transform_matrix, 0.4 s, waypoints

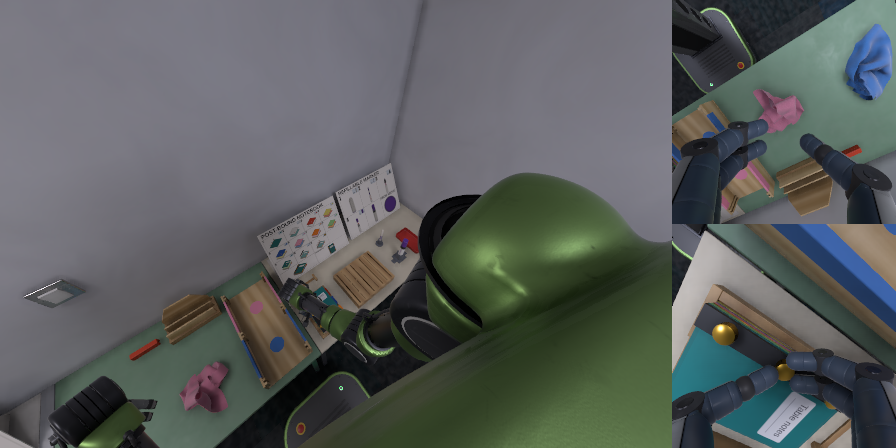R 408 -177 804, 2 0 -100, 76 65 1, 8, tips 0 -14 129, 12 11 131, -12 12 131. L 402 342 1084, 0 0 -100, 57 82 0, 32, tips 0 25 145, 12 -24 147, -12 -24 147. Base. Head -39 50. Camera 93 -47 1814, 50 -40 -77, -62 -78 0
right matrix: -0.650 0.760 0.015 0.408 0.760 0.650 0.004 -0.177 -0.007 0.014 -1.000 0.804; gripper: 0.008; thumb: 0.000 -0.014 0.129; index: 0.012 0.011 0.131; middle: -0.012 0.012 0.131
left matrix: -0.820 0.573 0.003 0.402 0.573 0.820 0.001 0.342 -0.002 0.002 -1.000 1.084; gripper: 0.032; thumb: 0.000 0.025 0.145; index: 0.012 -0.024 0.147; middle: -0.012 -0.024 0.147
base: 0.000 0.000 0.000
head: -0.675 0.873

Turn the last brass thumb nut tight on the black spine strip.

right matrix: 0.445 0.895 0.001 0.407 0.895 -0.445 0.000 -0.177 0.000 0.001 -1.000 0.804; gripper: 0.000; thumb: 0.000 -0.009 0.127; index: 0.012 0.006 0.128; middle: -0.012 0.007 0.128
left matrix: -0.820 0.573 0.002 0.402 0.573 0.820 0.001 0.342 -0.001 0.002 -1.000 1.084
